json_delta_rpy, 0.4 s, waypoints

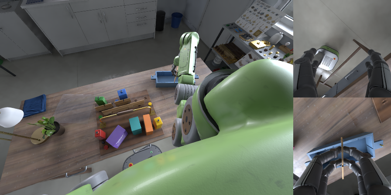R 460 -499 161, 2 2 -100, 70 71 2, 0, tips 18 -6 146, 18 7 146, -18 7 146, -18 -6 146. L 64 597 124, 0 0 -100, 89 45 0, 126, tips 18 74 147, 18 -74 147, -18 -74 147, -18 74 147. Base. Head -30 60. Camera 90 -33 772, 43 -25 -87, -50 -87 0

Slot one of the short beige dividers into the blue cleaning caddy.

{"right": {"position": {"x": -5.6, "y": -89.7, "z": -29.9}, "rotation": {"roll": 0.1, "pitch": -0.3, "yaw": 16.3}, "thumb": {"thumb_x": 0.0, "thumb_y": 28.2, "thumb_z": -19.6}, "index": {"index_x": 0.0, "index_y": -41.0, "index_z": -31.0}, "middle": {"middle_x": 0.0, "middle_y": -40.8, "middle_z": -31.1}, "ring": {"ring_x": 0.0, "ring_y": 38.5, "ring_z": -30.5}}, "left": {"position": {"x": -0.1, "y": -0.6, "z": 0.4}}, "base": {"forward": 0.1, "left": 0.0, "turn_left": 0.0}}
